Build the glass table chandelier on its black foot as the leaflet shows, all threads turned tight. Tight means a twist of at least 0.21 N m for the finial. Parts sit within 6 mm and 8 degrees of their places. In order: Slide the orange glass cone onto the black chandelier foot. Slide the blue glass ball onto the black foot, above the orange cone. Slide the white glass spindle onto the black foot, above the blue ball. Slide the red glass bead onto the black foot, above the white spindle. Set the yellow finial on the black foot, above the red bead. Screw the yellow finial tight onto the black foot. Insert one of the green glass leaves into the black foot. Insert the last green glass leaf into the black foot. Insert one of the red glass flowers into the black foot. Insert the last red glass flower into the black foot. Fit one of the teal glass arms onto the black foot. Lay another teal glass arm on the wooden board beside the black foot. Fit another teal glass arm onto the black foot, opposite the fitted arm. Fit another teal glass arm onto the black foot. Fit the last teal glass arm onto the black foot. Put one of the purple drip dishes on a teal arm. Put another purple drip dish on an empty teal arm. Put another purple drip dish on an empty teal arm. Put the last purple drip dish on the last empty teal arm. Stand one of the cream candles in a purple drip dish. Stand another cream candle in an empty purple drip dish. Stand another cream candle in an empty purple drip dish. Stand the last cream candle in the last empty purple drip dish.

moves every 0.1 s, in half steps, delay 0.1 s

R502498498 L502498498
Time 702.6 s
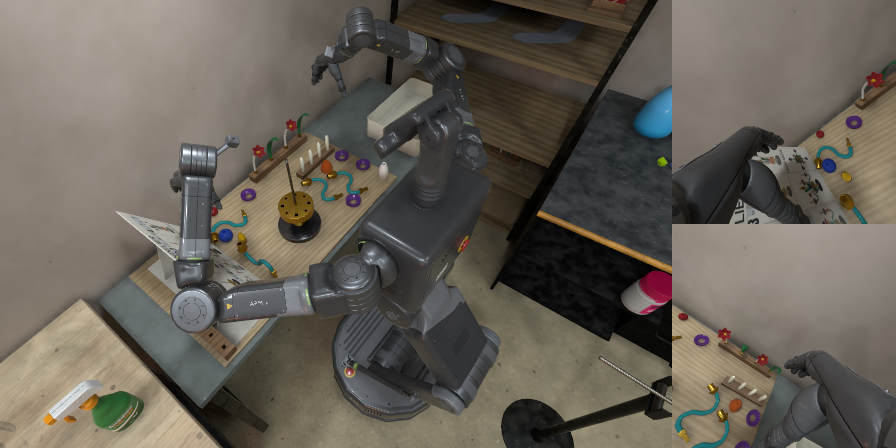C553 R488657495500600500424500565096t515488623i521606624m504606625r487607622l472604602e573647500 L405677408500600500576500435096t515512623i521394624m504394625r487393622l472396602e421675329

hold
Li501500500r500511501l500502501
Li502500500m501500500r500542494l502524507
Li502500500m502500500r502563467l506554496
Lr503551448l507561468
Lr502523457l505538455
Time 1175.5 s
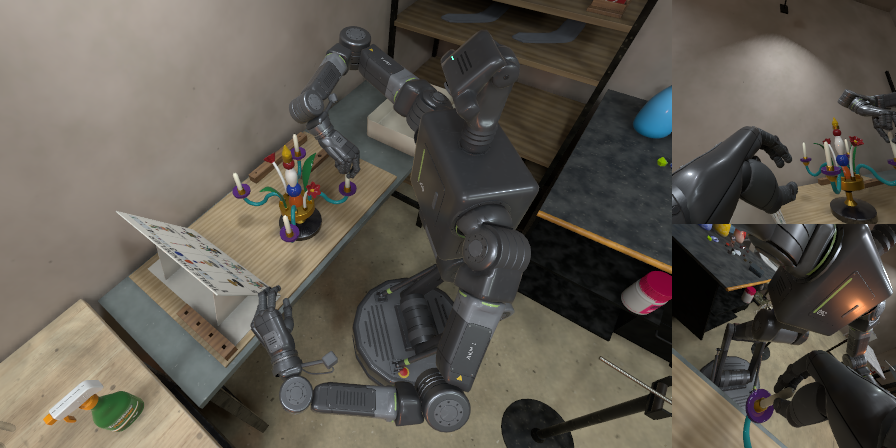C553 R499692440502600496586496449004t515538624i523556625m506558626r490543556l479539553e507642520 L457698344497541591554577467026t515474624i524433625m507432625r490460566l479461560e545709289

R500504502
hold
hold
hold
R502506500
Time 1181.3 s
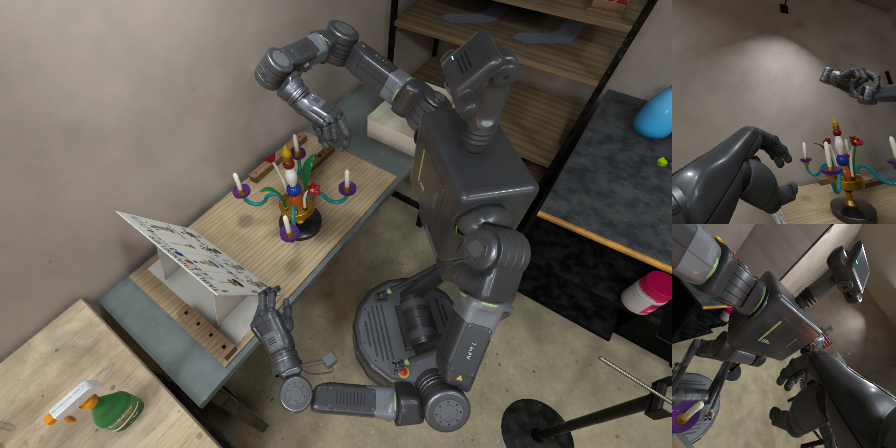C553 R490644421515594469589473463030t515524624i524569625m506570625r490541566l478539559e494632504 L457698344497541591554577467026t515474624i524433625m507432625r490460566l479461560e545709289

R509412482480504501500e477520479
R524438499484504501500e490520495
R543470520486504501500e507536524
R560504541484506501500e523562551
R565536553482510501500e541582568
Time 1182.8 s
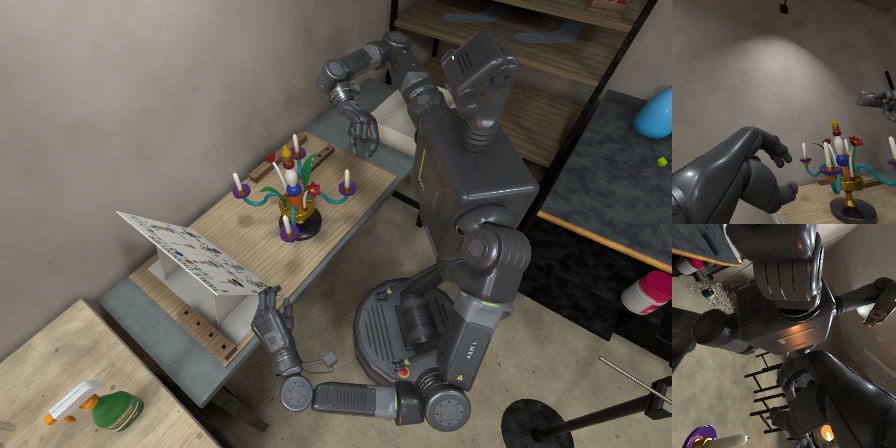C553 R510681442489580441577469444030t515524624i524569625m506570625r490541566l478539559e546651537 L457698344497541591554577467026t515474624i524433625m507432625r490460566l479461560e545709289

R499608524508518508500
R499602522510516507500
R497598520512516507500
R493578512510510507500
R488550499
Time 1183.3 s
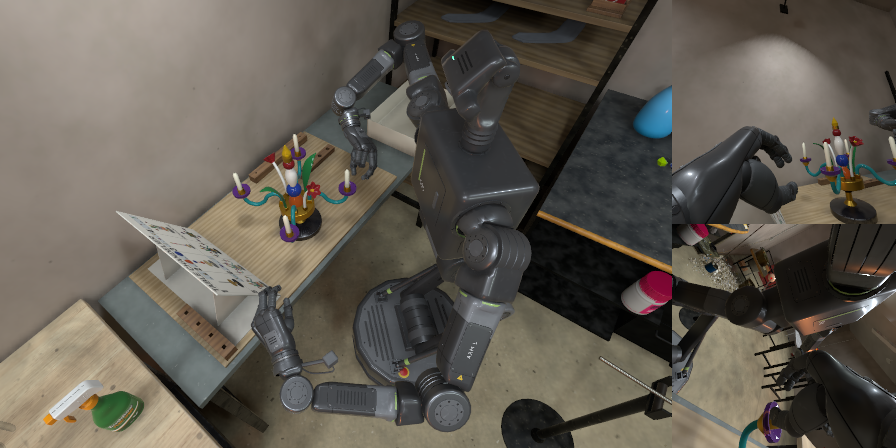C553 R509706448477582448570478433030t515524624i524569625m506570625r490541566l478539559e553648537 L457698344497541591554577467026t515474624i524433625m507432625r490460566l479461560e545709289

R484524491502502500500
R484508491
R490500495
R492496498
hold
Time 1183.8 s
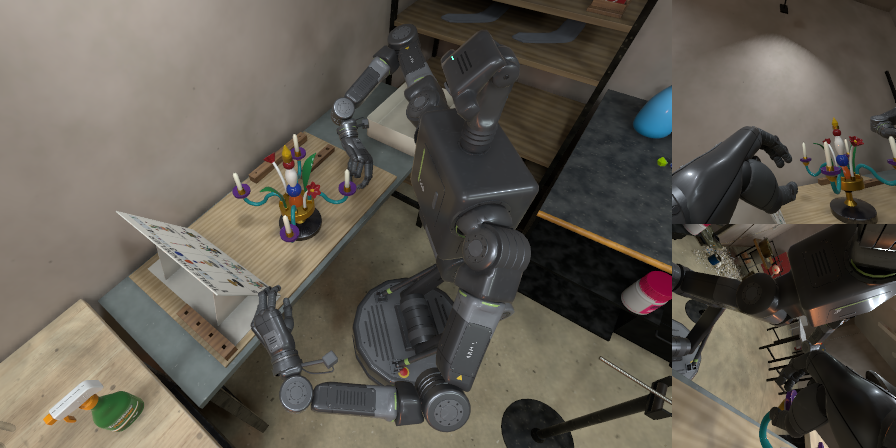C553 R506711446475583450570479431030t515524624i524569625m506570626r490541566l478539559e549650537 L457698344497541591554577467026t515474624i524433625m507432625r490460566l479461560e545709289

hold
hold
R504498500
R506498500
hold
hold
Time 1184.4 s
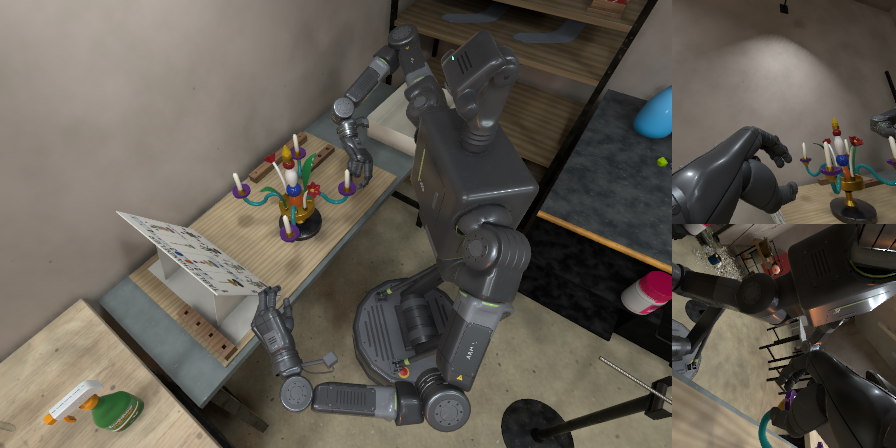C553 R506711446475583450570479431030t515524624i524569625m506570626r490541566l478539559e549650537 L457698344497541591554577467026t515474624i524433625m507432625r490460566l479461560e545709289

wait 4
R500500498
hold
hold
hold
R502498502
R506496506
R515494515
R525494519
R528500507
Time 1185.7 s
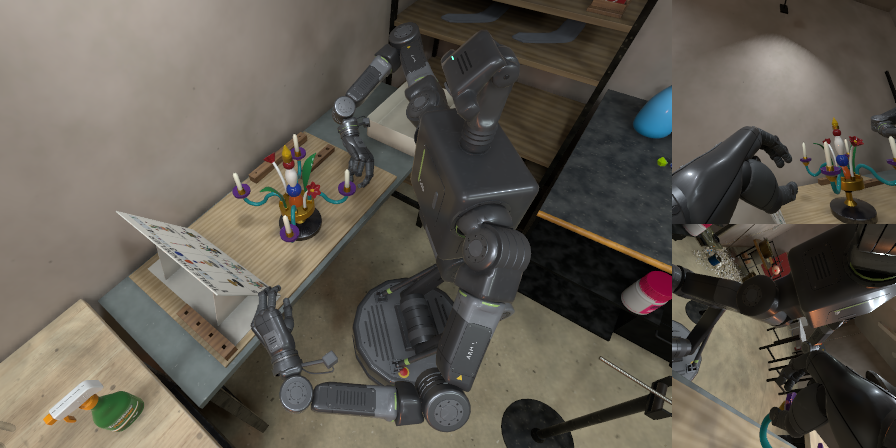C553 R508710449475583450570479431030t515524624i524569625m506570626r490541566l478539559e553647537 L457698344497541591554577467026t515474624i524433625m507432625r490460566l479461560e545709289

R525510487
R520526453
R518538427
R516542423
R511534440
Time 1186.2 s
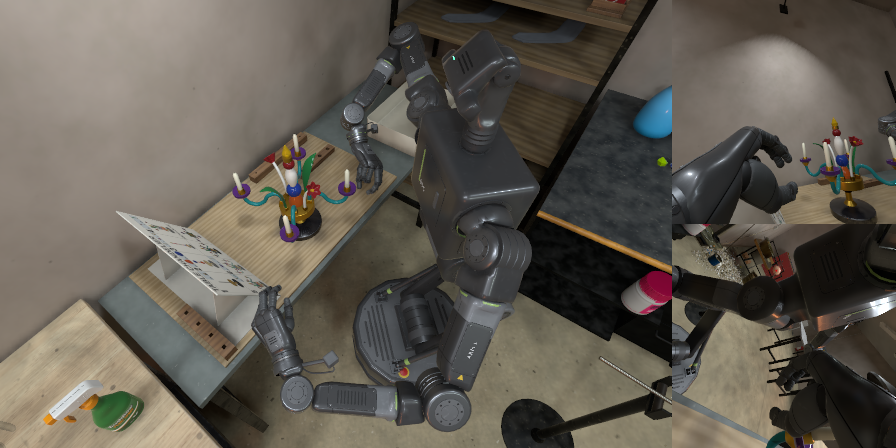C553 R514716439476583450570479431030t515524624i524569625m506570626r490541566l478539559e545654537 L457698344497541591554577467026t515474624i524433625m507432625r490460566l479461560e545709289

R503510490
R494488542
R490474584
R491474600
R496482608
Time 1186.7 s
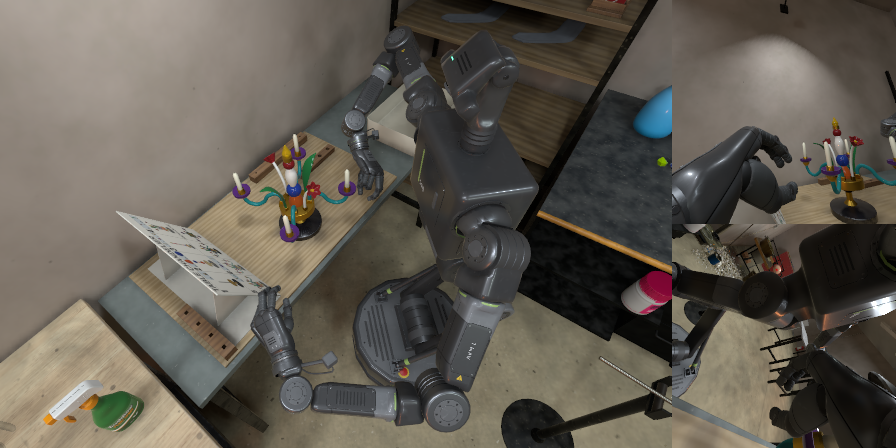C553 R514716448475583450570479431030t515524624i524569625m506570626r490541566l478539559e553646537 L457698344497541591554577467026t515474624i524433625m507432625r490460566l479461560e545709289

R502494610e565458491
R508506611e557470491
R511514601
R509512565
R503504524
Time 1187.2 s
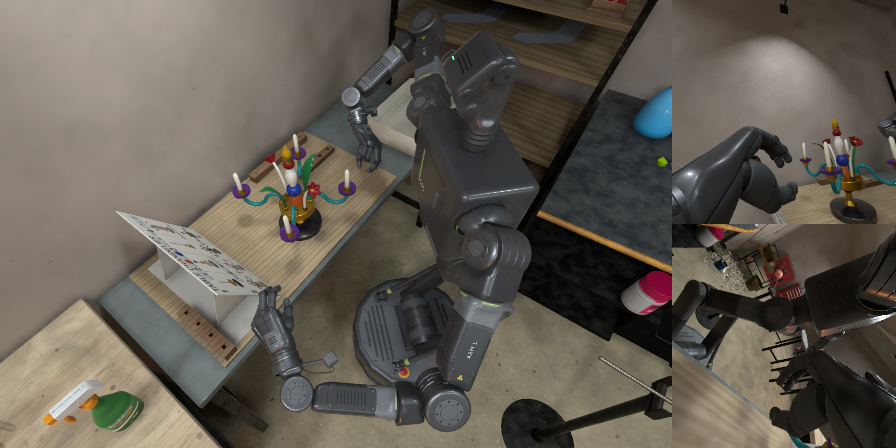C553 R515716473475582449569479431030t515524624i524569625m506570626r490541566l478539559e566638535 L457698344497541591554577467026t515474624i524433625m507432625r490460566l479461560e545709289

hold
hold
hold
hold
hold
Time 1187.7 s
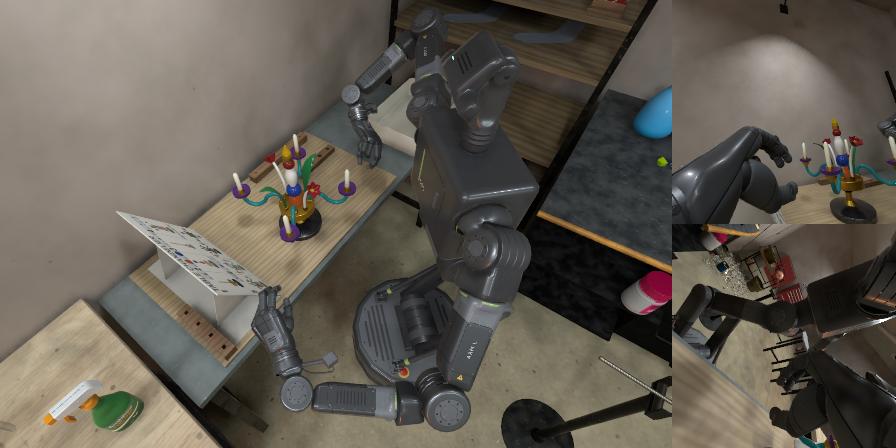C553 R515717474475583450570479431030t515524624i524569625m506570626r490541566l478539559e566638535 L457698344497541591554577467026t515474624i524433625m507432625r490460566l479461560e545709289

hold
hold
hold
hold
hold
